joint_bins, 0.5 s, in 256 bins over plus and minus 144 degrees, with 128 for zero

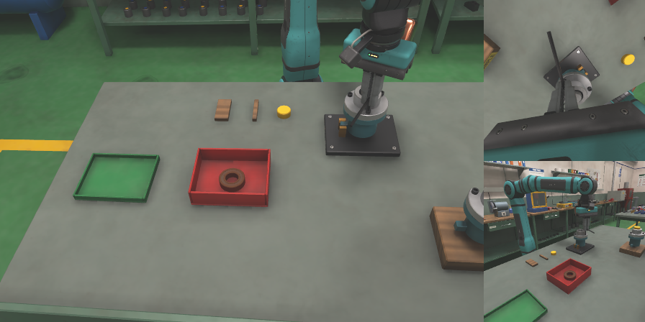R joints -18 -11 107 0 85 -138, 515 150 140, -1 0 -100, -40 -92 0, 4. Camera 1178 55 662, -67 -16 -73, -16 98 -7

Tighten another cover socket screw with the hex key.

128 128 128 128 128 143 1
